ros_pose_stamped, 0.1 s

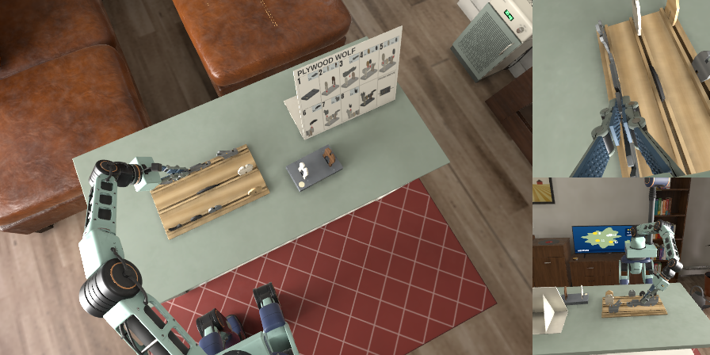R 678 -55 94, 1 -60 -80, -100 -1 0, 5. Base. Camera 270 -198 1153, 24 -11 -96, -43 -90 0
pose: {position: {x: 0.6776, y: -0.0552, z: 0.0944}, orientation: {x: 0.673, y: -0.669, z: 0.226, w: 0.221}}
gripper: {position: 0.0051}
base: {forward: 0.0000, left: 0.0000, turn_left: 0.000}

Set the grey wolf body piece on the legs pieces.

pose: {position: {x: 0.6608, y: -0.0979, z: 0.1166}, orientation: {x: 0.677, y: -0.665, z: 0.223, w: 0.221}}
gripper: {position: 0.0000}
base: {forward: 0.0000, left: -0.0001, turn_left: 0.000}
